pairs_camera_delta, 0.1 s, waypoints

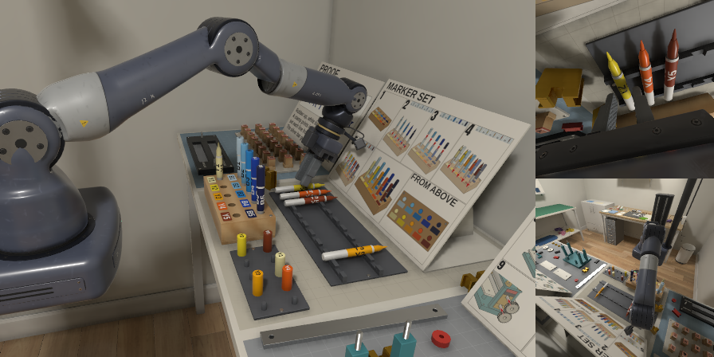R 87 0 988, -45 86 23, 28 38 -88, 26. Base. Camera 441, 2 -91 -41

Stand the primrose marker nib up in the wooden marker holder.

position x=-2 y=+14 z=+6 rotation rx=-0.4 ry=-1.1 rz=+2.2 | base forward=+0 left=+1 turn_left=+0.0
